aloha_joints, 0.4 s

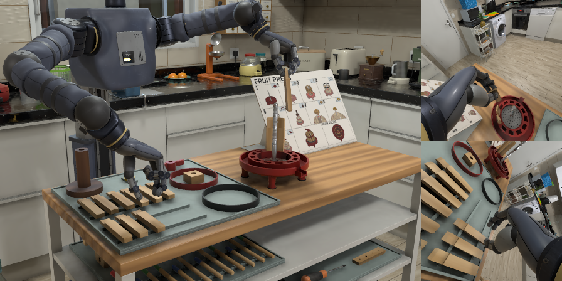R joints 70 59 -81 56 124 -60 -95, 612 -451 93, 25 -8 -97, 31 95 0, 30, tips 15 24 124, 24 69 125, 7 69 125, -10 40 66, -21 39 60. L joints 105 28 -99 92 59 -77 119, 666 90 315, 31 -33 -89, -76 -65 -2, 3, tips 15 -39 125, 22 -57 123, 5 -57 121, -10 -40 66, -21 -39 59. Torso joints 809. Base. Camera 1328 -1183 499, -57 78 -27, 81 59 0
[1.836, 0.494, -1.719, 1.613, 1.027, -1.347, 2.068, 0.03, 0.015, -0.039, 0.125, 0.022, -0.057, 0.123, 0.005, -0.057, 0.121, -0.010, -0.040, 0.066, -0.021, -0.039, 0.059, 1.229, 1.038, -1.406, 0.980, 2.164, -1.051, -1.659, 0.31, 0.015, 0.024, 0.124, 0.024, 0.069, 0.125, 0.007, 0.069, 0.125, -0.010, 0.040, 0.066, -0.021, 0.039, 0.060, 0.809, 0.000, 0.000, 0.000]

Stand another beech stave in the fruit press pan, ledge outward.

[1.817, 0.291, -1.731, 1.261, 1.128, -1.595, 2.254, 0.00, 0.015, -0.051, 0.120, 0.021, -0.053, 0.121, 0.005, -0.053, 0.119, -0.010, -0.040, 0.065, -0.020, -0.039, 0.059, 1.180, 1.008, -1.401, 0.934, 2.187, -1.023, -1.709, 0.31, 0.015, 0.025, 0.124, 0.024, 0.069, 0.125, 0.007, 0.068, 0.125, -0.010, 0.040, 0.066, -0.022, 0.039, 0.059, 0.808, 0.000, 0.000, 0.000]
